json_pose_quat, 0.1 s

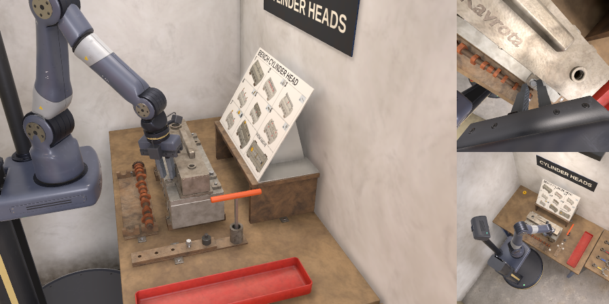R 373 -193 139, 12 0 -99, 82 -56 10, 18. Base. Camera 261 -1239 793, 24 84 -49, 96 -28 -1
{"arm": {"position": [0.373, -0.193, 0.139], "rotation": [0.028, 0.881, 0.468, 0.056], "gripper": 0.018}, "base": [0.000, 0.000, 0.000]}

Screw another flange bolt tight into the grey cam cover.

{"arm": {"position": [0.374, -0.193, 0.138], "rotation": [0.041, 0.744, 0.666, 0.048]}}
